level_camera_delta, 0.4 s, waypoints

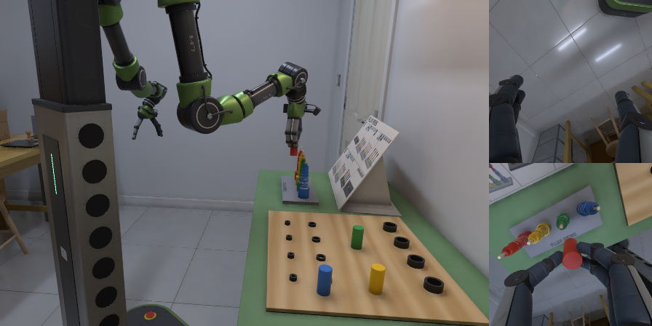R 181 242 1185, -1 100 -4, -42 -4 -91, 16, tips 0 -17 144, 12 17 146, -12 16 146. L -491 335 1744, 0 100 0, -70 0 -71, 126, tips 0 75 145, 12 -74 147, -12 -74 147. Base. Camera 433, 1 26 97, 100 -2 0

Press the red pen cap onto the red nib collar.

R543478616500491501485t500520491i500482492m500484493 L500500500500500500500 B500500500
